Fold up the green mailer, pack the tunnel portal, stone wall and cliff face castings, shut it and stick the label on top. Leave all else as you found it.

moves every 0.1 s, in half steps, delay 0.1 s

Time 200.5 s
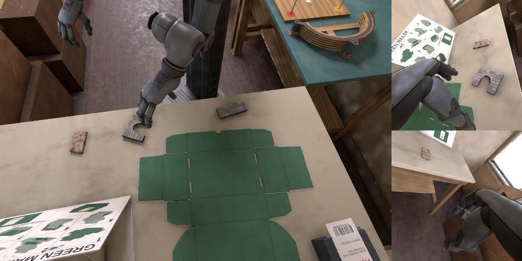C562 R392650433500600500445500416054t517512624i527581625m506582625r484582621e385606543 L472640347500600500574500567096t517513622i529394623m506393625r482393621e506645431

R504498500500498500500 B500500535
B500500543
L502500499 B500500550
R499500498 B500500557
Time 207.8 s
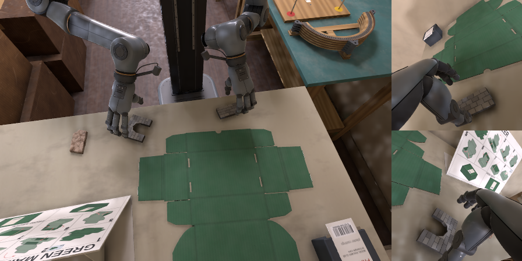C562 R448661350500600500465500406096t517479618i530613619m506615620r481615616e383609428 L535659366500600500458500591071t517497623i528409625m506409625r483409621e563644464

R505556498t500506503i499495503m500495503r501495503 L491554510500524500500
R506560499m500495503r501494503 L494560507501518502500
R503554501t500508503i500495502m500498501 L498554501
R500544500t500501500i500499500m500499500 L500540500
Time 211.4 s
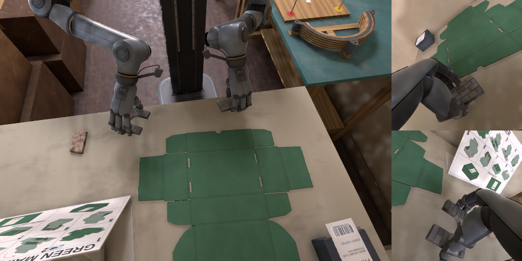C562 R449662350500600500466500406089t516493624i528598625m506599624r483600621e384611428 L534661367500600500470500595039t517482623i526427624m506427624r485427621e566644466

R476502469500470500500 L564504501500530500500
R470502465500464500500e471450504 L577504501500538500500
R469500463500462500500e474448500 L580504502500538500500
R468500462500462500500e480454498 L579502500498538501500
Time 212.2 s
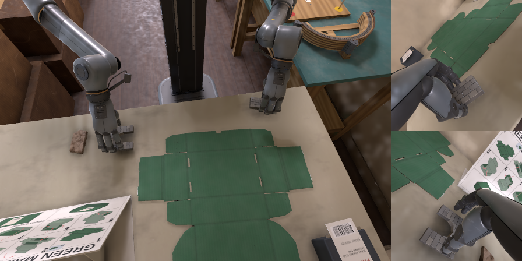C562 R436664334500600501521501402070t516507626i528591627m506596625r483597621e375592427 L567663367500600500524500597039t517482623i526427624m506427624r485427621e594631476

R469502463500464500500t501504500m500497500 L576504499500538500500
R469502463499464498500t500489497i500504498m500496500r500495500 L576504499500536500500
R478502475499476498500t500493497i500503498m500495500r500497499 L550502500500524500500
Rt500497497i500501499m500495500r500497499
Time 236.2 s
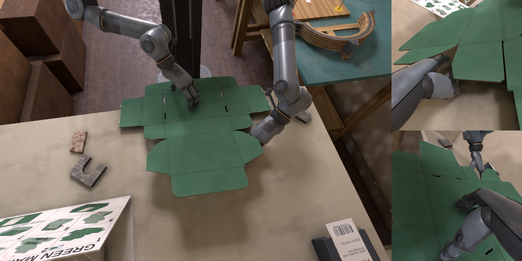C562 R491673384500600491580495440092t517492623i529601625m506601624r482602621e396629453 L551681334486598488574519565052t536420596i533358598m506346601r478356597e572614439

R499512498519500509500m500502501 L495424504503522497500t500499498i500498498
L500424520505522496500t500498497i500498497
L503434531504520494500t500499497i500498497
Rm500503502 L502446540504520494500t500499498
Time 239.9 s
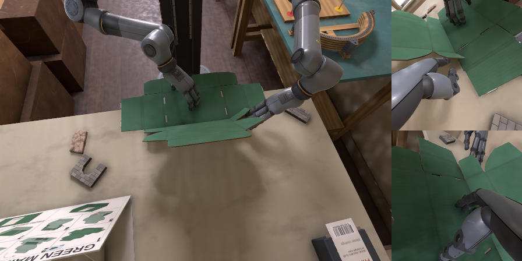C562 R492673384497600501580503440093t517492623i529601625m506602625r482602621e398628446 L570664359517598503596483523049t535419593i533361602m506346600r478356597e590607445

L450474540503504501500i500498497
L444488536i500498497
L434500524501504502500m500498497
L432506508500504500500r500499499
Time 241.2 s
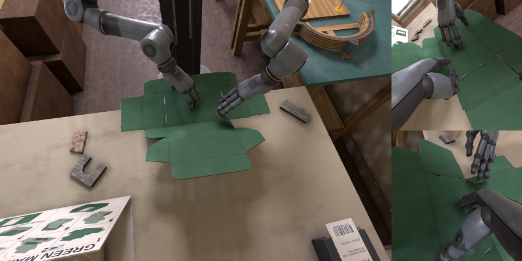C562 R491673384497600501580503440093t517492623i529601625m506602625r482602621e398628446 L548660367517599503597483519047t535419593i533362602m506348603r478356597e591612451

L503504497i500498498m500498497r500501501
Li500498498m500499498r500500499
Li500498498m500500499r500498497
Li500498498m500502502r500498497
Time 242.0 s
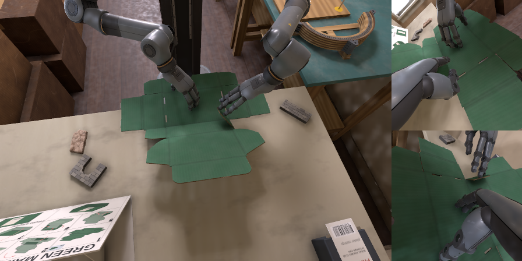C562 R491673384497600501580503440093t517492623i529601625m506602625r482602621e398628446 L551659368517599503597483518050t535419593i533359599m506346600r479359601e591612451

L597488527501498502500i500498497m500502503r500498497
R500510500m500499501 L601500537501492506500
R500502500 L598508549499486512500i500498497m500502502r500498497
R504492498503500503500 L574512559496482515500m500501500
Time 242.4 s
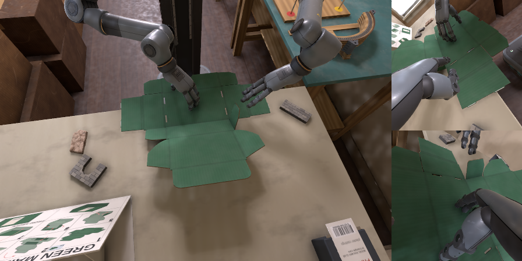C562 R492673384497600502580503440093t517492623i529601625m506602625r482602621e398628446 L572657375513599503597487522049t535419593i533360600m506347602r479360602e600609461

R511484495503496501500 L540514566496480515500i500498497r500498497
R519482489500486500500 L506516574496480515500m500499499
R526490484499474498500m500500499 L482520584495480513500m500500501r500498497
R531498480499466498500 L472522586493482510500i500498498
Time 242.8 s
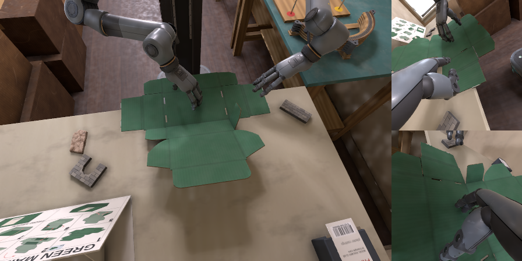C562 R495670382496600502584504446093t517492623i529601625m506602626r482602621e399627442 L578661390501600499593500537048t535419593i533361601m506347601r479361603e607611482

R530500478499462498500 L473520584493484510500m500499500r500498497
R529500476500462496500 L472522580495484509500m500499499
R529500476500462496500 L468524582494484507500i500498497r500497497
R527500477498464496500 L465526585492484508500m500499499r500497497
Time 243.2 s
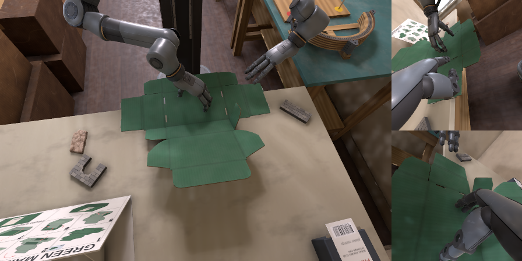C562 R501670377498600501596502472093t517492623i529601625m506602625r482602621e403623432 L571666408495600494587508548049t535419593i533359599m506347602r479362604e608610505

R524500481498468496500 L461528589493482510500m500500499
R518504486498476496500 L454532590493482510500m500500499r500498498
R510512493 L445534589491482510500i500498498r500498497
R501522497500498500500 L437534585491482510500m500500501
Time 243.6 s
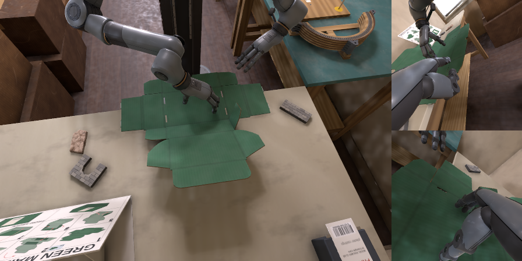C562 R507671373500600500600500493093t517492623i529601625m506602625r482602621e409619424 L560673430488598485578519560049t535419593i533360600m506347600r478358601e598607534

R498528501 L430534579493482510500r500498497
R498522501 L427538567494482511500i500498497m500501501r500498497
L427542554492480512500m500498498r500498497
R498516501m500501501 L429556533491480510500i500498497
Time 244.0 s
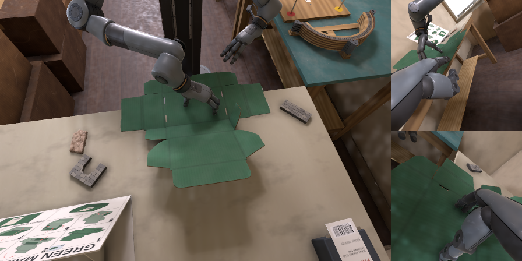C562 R506674373501600499600499493092t517492623i529601625m506601624r482602621e410620425 L546680444483596478568527568049t535419593i533358598m506348603r479360602e587605548

Rm500501501 L428572516492478512500i500498497m500498497r500498497
L428574505492480512500i500498497m500498497
L432568499493484510500r500498497e437542497
Rm500502502 L441552476496490506500i500498497m500498497e431552487
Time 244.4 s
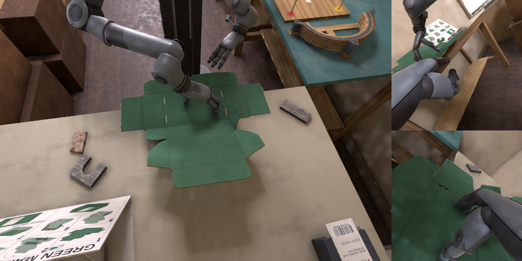C562 R507674373502600499600498493093t517492623i529601625m506601624r482602621e410620425 L530695447479593469555537575049t535419593i533360600m506348603r479361603e571612553

L450528437r500498497
Ri500501500m500503502 L462510423i500498497
L480502439m500498497r500498497
L493502468i500498497
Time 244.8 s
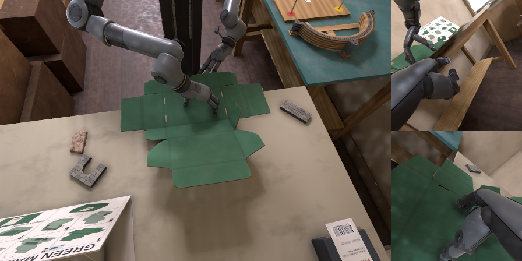C562 R507674373503600499600497493093t517492623i529602625m506601625r482602621e409621425 L520700435478592468552539576048t535419593i533360600m506349604r479362604e556625547

Rt500500499m500504501 L499500487r500497497
Li500498497m500497497r500497497
Rt500501500
Rt500500501m500505500 Li500498497r500498498
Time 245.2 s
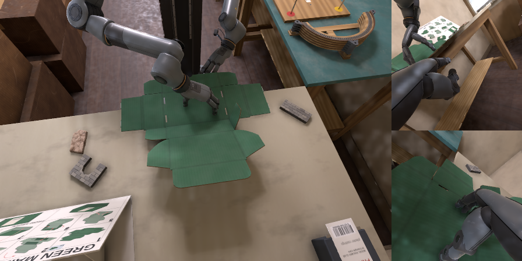C562 R507674373503600498600497493093t517492622i529602625m506601625r482602621e409621425 L519700432478592468552539576048t535419593i533361601m506348603r479360602e553628545

L501488493500498500500m500498497r500498498
Rt500497499i500497501m500501500 L497462484r500498497
Rt500508502i500493501m500498500 L495442483502500499500i500498497m500499499r500498497
L498432490505500498500m500502501e455492511
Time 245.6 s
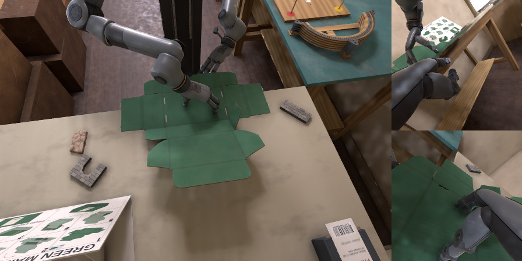C562 R507674373503600499600497493092t517492623i528601625m506600624r482602621e409621425 L518695431479592468551539577049t535419593i533361602m506346600r478359601e551627545

Rt500506502i500498500m500499501 L506424484508502494500m500500499r500498497e459498501
Rt500503501i500501500m500500501 L515420474513508490500i500498497m500498497e497516479
Rt500502501i500502500 L522424455517514488500m500495494r500498497e537540449
Rt501500500 L526436439519514488500m500495494r500498497e546558416
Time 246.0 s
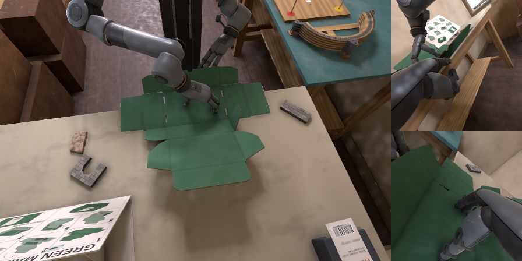C562 R507673373502600498600498493089t517494624i528598626m506601624r482602621e410620425 L521678426484596479558526577047t535419593i533362603m506348602r479364607e547631541

Rt500499500m500500501 L527452427521514482500i500498497r500497498e542564388
Ri500501500 L528470420523514479500m500500501r500497498e542558366
Rt500498500i500501500 L524482426522512480500t500501501r500498498e538542372
L519494444517510484500i500498498r500498498e527524403
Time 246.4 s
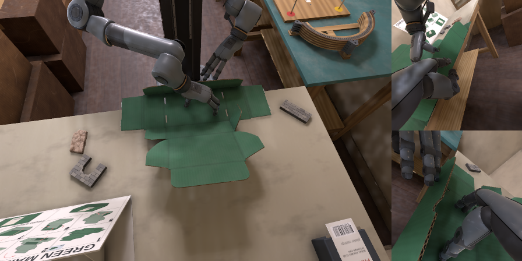C562 R507674373502600498600498493090t517494624i528600625m506602624r482602621e410620425 L526671414495600495568507573048t535419593i533363603m506345599r479368610e554640522

L513500470509506492500
Rt500499500 L509500496504502498500r500497498
Rt500502500i500498500 L516498526499504503500i500498497
Rt500503501m500498501 L529494557497510503500r500497498
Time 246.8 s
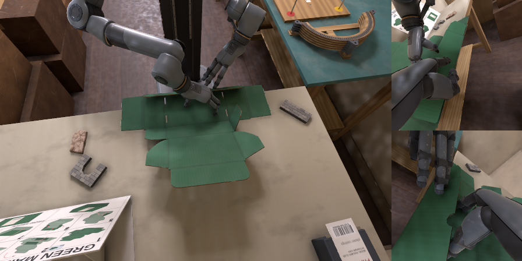C562 R507674373502600499600498493090t516494624i528600626m506602624r482602621e410620425 L529669412500600499572501569049t535419593i533362602m506346601r479366609e559643512

Rt500502500 L550500570499512503500r500498498
Rt501500500i500501500 L573512562501512502500r500498498
Rt500499500m500499501 L588518547502512499500i500498497e531474545
Rt500498500 L591520532503512497500e531478526
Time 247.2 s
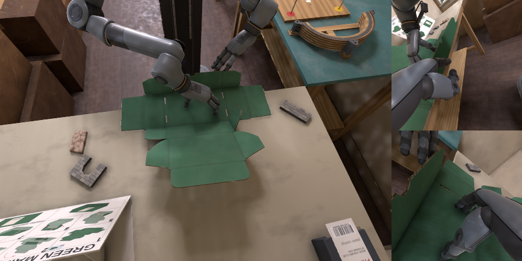C562 R507674373502600498600498493090t516494624i528599625m506602624r482602621e410620425 L541670424499600498578502563048t535419594i533363603m506346601r479366609e564638523

Ri500501500 L574512515505514496500e534486503
L550500494506514493500i500498498e535498476
Rt500498500 L526482465506512493500
L513464435506512493500
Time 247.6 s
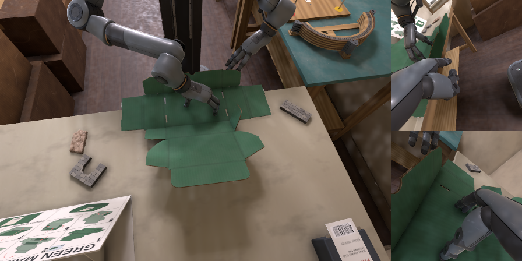C562 R507674373502600498600498493091t516493624i528600625m506602624r482602621e410620425 L555671425502600501584498555048t535419594i533363603m506346601r479366608e571635524

L509458420506512493500i500498498
Rt501500500 L504462420504510494500i500498498
Rt500503501i500498501m500498501 L496474421502508495500i500498498m500499499
L481486421502508495500i500498497m500498497
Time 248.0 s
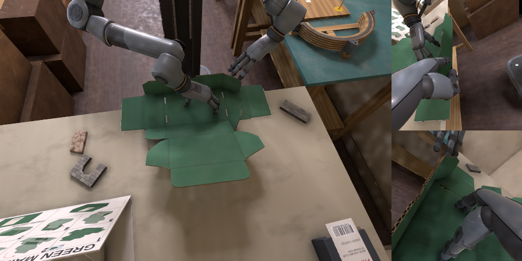C562 R507674373502600499600498493091t517493624i528600625m506602624r482602621e410620425 L557663409508600504588491547048t535419594i533361601m506349604r479366609e579637504

L461494432502510495500m500498497
Rt501501501 L438498453502510495500i500498497m500498497e485504437
Rt501500500i500501499m500501500 L435500472502510495500i500498498m500495495e479506457
Rt501499500i500502499m500504500 L452500486500508496500m500494494r500497498
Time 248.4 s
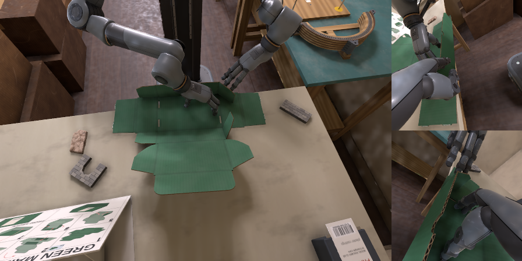C562 R507674373502600498600498493087t516494624i528598626m506596624r482602621e409620425 L549661398512599505591486540044t535419594i533361601m506356610r479368610e580637486

Rt501499500 L473502494m500494494
Rt501499500 L488504499i500498497m500494494r500498498
Rt501499500i500502500 L491504500m500494494r500498498
Rt501499500 Li500498497m500494494r500498498
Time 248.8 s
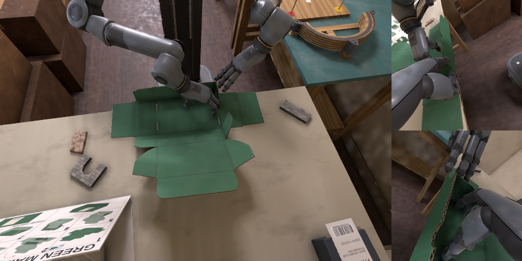C562 R506674373502600498600498493088t516493624i528599625m506596624r482602621e409620425 L545660396514599505591485538045t535419594i533360600m506357610r479365607e578637483

L493504499502502499500i500498497r500498498
Rt501499500 Li500498497m500494494r500498498
Lr500498498
L515498504i500498497r500498498
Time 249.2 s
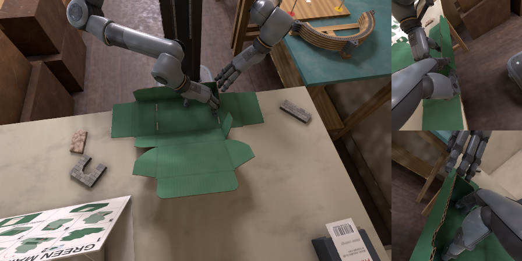C562 R506674373502600498600498493090t516492623i529601625m506596624r482602621e409620425 L545660396514599505591485538044t535419594i533361601m506358611r479362604e578637482

Rt501499500 L552486508r500498497
L579486511499494503500i500498497m500494494r500498497
L587506519495484509500m500495495r500497497
L576522524493476514500i500498497m500498498r500496495
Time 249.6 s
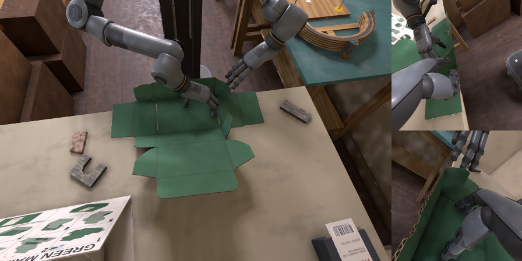C562 R506674373502600499600498493090t516493624i529601625m506597623r482602621e410620425 L556658398512599505590487541047t535419594i533361602m506351604r479360601e582635485

L560528522491470515500
L540526515493472514500i500498498m500500501e477514552
Rm500505501 L519518509497484508500m500500501r500499500
L507510501499492503500t500499499m500499500r500500501
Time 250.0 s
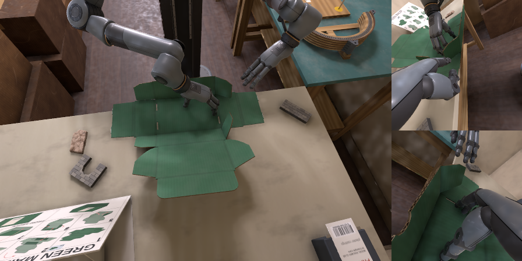C562 R506674373502600498600498493090t516492623i529601625m506597624r482602621e410620425 L567663402500600500581499558048t535420594i533361601m506349603r478356597e580637498

Li500498498m500498499r500500501
L502502499500500500500i500498498r500499499
L500502500t500500499i500498498m500498498r500499498
Li500498497m500498497r500498497
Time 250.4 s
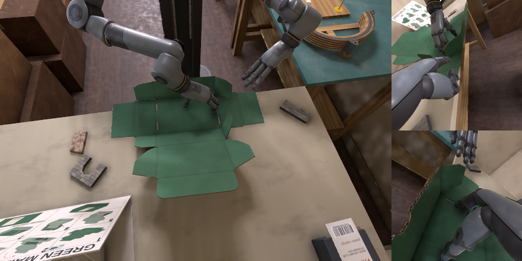C562 R506674373502600499600498493090t516492623i529601625m506597624r482602621e410621425 L568664403500600500580500560049t535419593i533359599m506347602r478355597e579638500

hold
R497512503 Li500498497r500498497
R495496504 Li500498497m500501501
R486482504502496504500 Lt500500501i500498497m500502502
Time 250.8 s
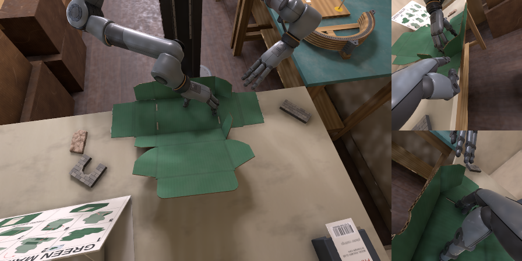C562 R506674373501600499600498493091t516492623i529601625m506598624r482602621e409620425 L568664403500600500580500560050t535419592i533359599m506345599r478356598e579638500

R450480505501484502500 Lr500498497
R413488512501476502500 Lt500500501i500498497r500498497
R426502526501480502500
R459508540 Li500498497r500498497
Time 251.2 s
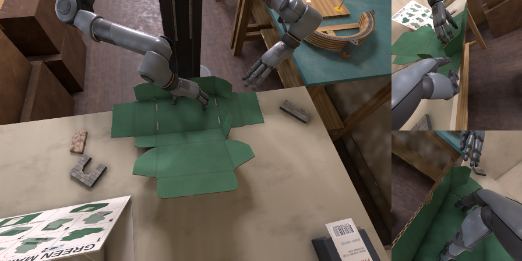C562 R494671375500600499600500505093t517492623i529601625m506601625r482602621e402617426 L568664403500600500580500560049t535419593i533360600m506347601r478358600e579638500

R480508550501496502500
R491504554 Li500498497r500498497
R495502553 Lt500500499r500498497
R493502544i500502499 Li500498497
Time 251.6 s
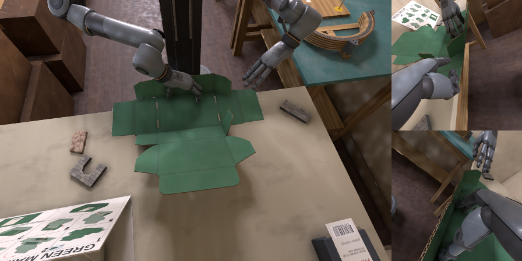C562 R490672386500600499600500508093t517492623i529601625m506601625r482602621e394616432 L568664402500600500580500560049t535419593i533361601m506347601r478358601e579638500

R497502528 Lr500498497
R500500509i500501499 Li500498497
R501492488 Lr500498497
R503486477 Li500498497
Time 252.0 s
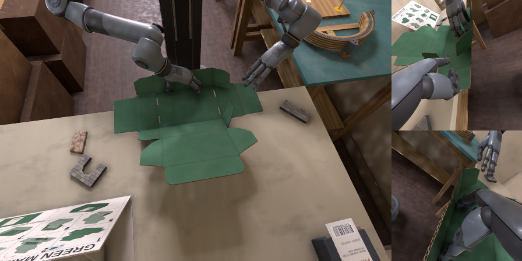C562 R489672390500600500600500508094t517492623i529602624m506601625r482602621e392616436 L568664402500600500580500560048t535419592i533361601m506347601r479359602e579638500

R503490481 Lr500498497
Ri500500501 Li500498497
Lr500498497
Li500498497
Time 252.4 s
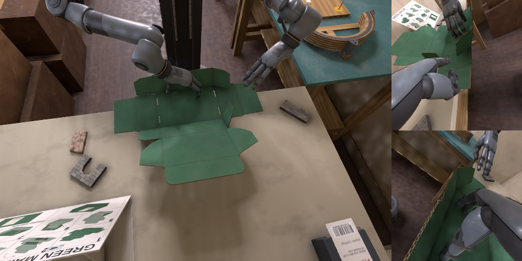C562 R490670387500600500600500508094t517492623i529603624m506601625r482602621e393615433 L568664402500600500580500560048t535419592i533362602m506347601r479360603e579638500

R498496501t500499500i500501500m500502500r500501500 L499500507498498501500r500498497
R493480499i500501500 L487502541495486504500
R484468489m500501500 L476506580492474506500i500498497r500498497
R470482456 L472510602490468507500
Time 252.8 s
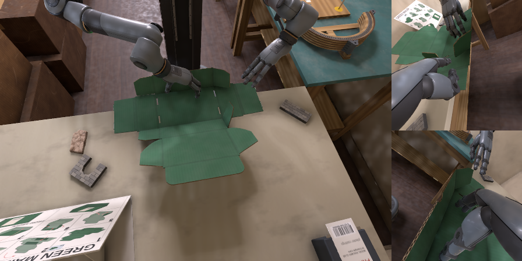C562 R489668387500600500600500508096t517491623i529603625m506603625r482603621e392614434 L566665408498600497576503565048t535419592i533362603m506347601r479361604e577638505

R462506427501502497500 L472518602488468507500r500498497e403478638
R468524427 L476540594490468507500t500500501i500498498
R479532446500502500500 L480558583490466507500r500497497
R491534474 L484570557490466507500r500497497e425450583
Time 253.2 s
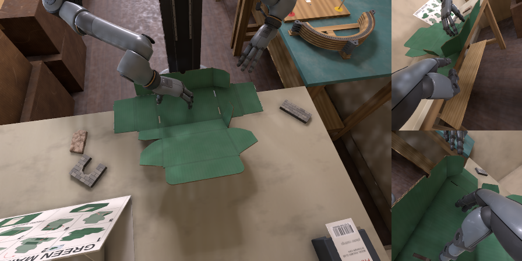C562 R482670373501600500600499507096t517491623i529603625m506603625r482603621e393612430 L560671430494599488557513581048t535419593i533363603m506347601r479362604e557634535

R497530493 L488578527490466507500i500498497e465460550
R502520499 L493586499489466509500r500498498e482484519
R500512500 L497586477489468509500r500498498e491504495
L497560458493480505500r500498497e507522475
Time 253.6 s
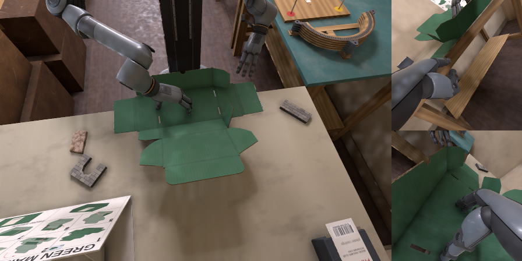C562 R481674371501600499600499507095t517491623i529603625m506602624r482603621e395614429 L558689434492597477533524591048t535419593i533363603m506347601r478359601e546625548

Rm500502501 L496530447t500500499i500498497r500498497e524528465
L493514444e520530461
L491506449r500498497e513526464
L493502470i500498497e508514479
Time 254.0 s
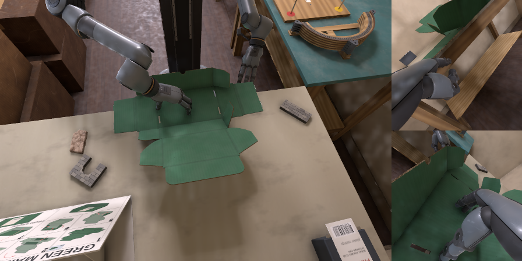C562 R481674371502600499600498507095t517491623i529603625m506602624r482603621e395614430 L556695423493597475527526593047t535419592i533363604m506347601r479359602e549631541

L498502490r500498497e504504494
Rm500503501
Li500498497r500498497
hold
Lr500498497
R500514500 L503486497t500500501i500498498
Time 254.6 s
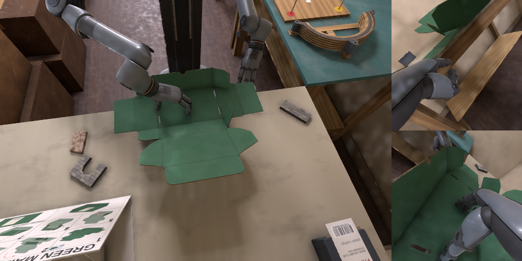C562 R481674371502600499600498507095t517491623i529603625m506602625r482603621e395614430 L556695420493597475527526593047t535419592i532364605m506347601r479361603e550633538

R500518500 L503460492500502500500r500498497
Rm500504500 L506440489500508500500
L504434485500516500500m500500501r500498497
R500518500 L502440480503524501500m500501501
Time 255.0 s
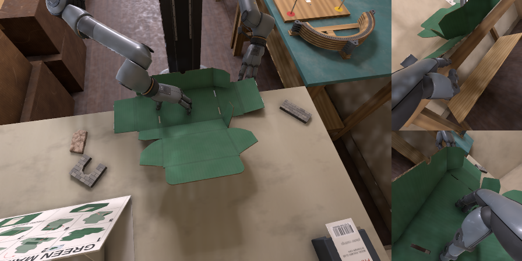C562 R481674371503600499600497507096t517491623i529603625m506602624r482603621e395614430 L556687420492597475530526592047t535419593i532364604m506348602r479362604e552632539

L499452477503532501500i500498498m500500501r500497497
Rm500504501 L494464472502538499500m500498497r500497497e580502458
L487476466504538498500i500498498m500498497
Rm500505501 L482484460505536498500m500498497r500498498
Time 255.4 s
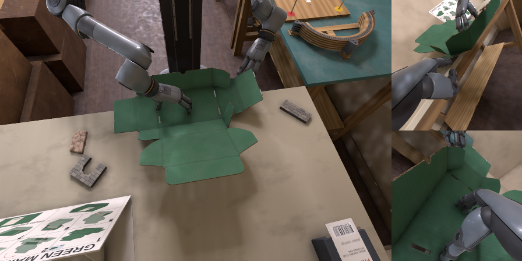C562 R481674371503600499600497507096t517490623i529603625m506602624r482603621e395614430 L556676415488597479550525583047t535419593i532364604m506348603r479360602e568632533

L477488453505534498500m500498497r500498498
L476486450507534495500i500498498r500498497
Rt501501500 L478482449508534492500i500498498r500498497
Rm500506501 L476476450509534490500m500500501
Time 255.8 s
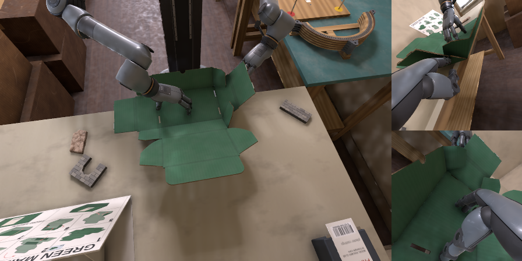C562 R481674371503600499600497507096t517490623i529603625m506602624r482603621e395614430 L551673407486598486571519568048t535419593i533363603m506347601r478358600e581634516

L470476452510532487500t500500499i500498497m500502502r500498497
L464482457511528484500m500502502
Rm500506500 L460488463511524484500i500498498m500499499r500498497
Rt500501500m500506500 L476494480508516488500m500498499
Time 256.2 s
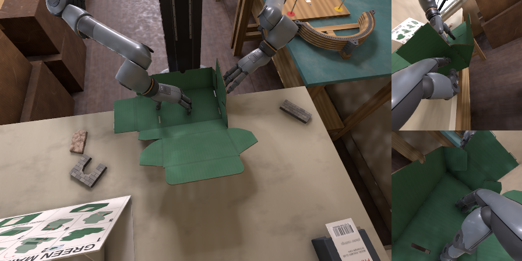C562 R481674371503600499600497507095t517491623i529603625m506602625r482603621e395614430 L545668397494600496587507550046t535419593i533362602m506351605r479360602e587633495

L505498507503508497500m500496497r500498497
L532498538500504504500i500498497m500494494
Rt500501500m500506500 L553492566499506507500t500500501i500498498m500498498r500498497e516488576
L555480581498508505500m500498497
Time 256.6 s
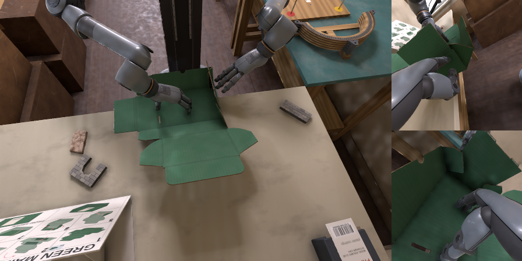C562 R481674371503600499600497507096t517491623i529603625m506603624r482603621e395614430 L546666399497600499591503542048t535419592i533360600m506349604r479360603e590631493

Rt500503500 L541468589499506503500m500498497r500498497
Rt500505500 L524466579502504499500i500498497m500498497
Rt500504501 L514472557502504499500m500497497r500498497
Rt501504501 L507484532t500500499i500498497
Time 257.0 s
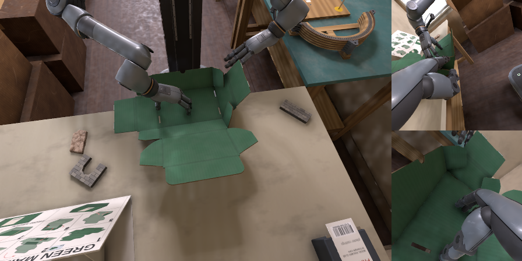C562 R481674371503600499600497507095t517492622i529603625m506604624r482603621e395614430 L554660417495600497592506538049t535419593i533358598m506349604r479362604e593626511

L505496511i500498497r500497497
Li500498497m500498497r500497497
hold
Li500498497m500499499r500498498
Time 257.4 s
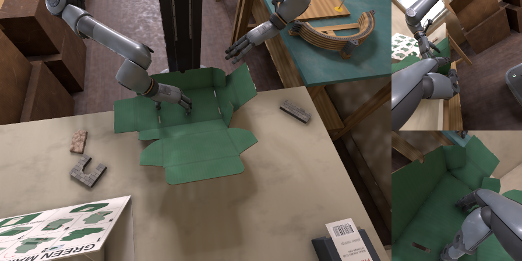C562 R481674371503600499600498507094t517493623i529603625m506604624r482603621e395614430 L555657422495600497593506537050t535419592i533359600m506346601r479360602e593624516

Rm500504501 Lm500501501r500498498
Li500498497r500498497
Lm500501500r500498497
Li500498497m500501500
Lr500498497
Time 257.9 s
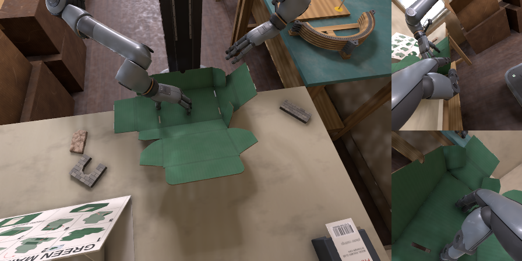C562 R481674371503600499600497507093t517493623i529603625m506603625r482603621e395614430 L555657422495600498593506537049t535419592i533360601m506347601r479359601e593624515

Li500498497m500501501
Lm500501502r500498497
hold
Li500498498m500500501r500498497
Lm500499499
